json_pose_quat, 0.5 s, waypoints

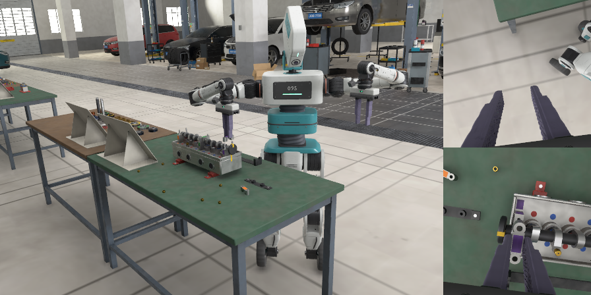R 394 -314 216, -1 0 -100, -64 -77 1, 17. L 345 338 270, 1 0 -100, -70 -71 0, 44. Base. Camera 2275 23 763, -93 -19 -30, -18 98 -5
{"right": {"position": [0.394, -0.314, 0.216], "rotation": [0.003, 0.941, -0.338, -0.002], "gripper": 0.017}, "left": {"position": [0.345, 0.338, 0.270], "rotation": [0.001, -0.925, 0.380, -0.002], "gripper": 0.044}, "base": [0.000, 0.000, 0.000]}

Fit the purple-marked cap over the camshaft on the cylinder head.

{"right": {"position": [0.395, -0.315, 0.210], "rotation": [0.000, 0.941, -0.338, -0.002], "gripper": 0.000}, "left": {"position": [0.345, 0.338, 0.271], "rotation": [0.002, -0.925, 0.380, -0.003]}}
